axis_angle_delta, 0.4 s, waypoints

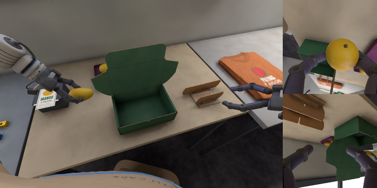R 421 -233 175, 37 69 -62, -88 47 0, 63, tips 0 -40 146, 0 40 147. L 321 315 132, 9 -53 -85, 82 52 -24, 48, tips 0 52 148, 0 -12 145. Base. Head 13 52. Camera 98 17 525, 59 14 -80, 22 -97 0

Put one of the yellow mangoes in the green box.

right position: 0.0 0.0 0.0; gripper: 6.4; thumb: 0.0 0.0 0.0; index: 0.0 0.1 0.0
left position: -3.2 -7.5 1.1; rotation: 0.30 0.71 0.64 6.6; gripper: 3.3; thumb: 0.0 -0.7 0.1; index: 0.0 1.2 -0.6
base: 0.0 0.0 0.0
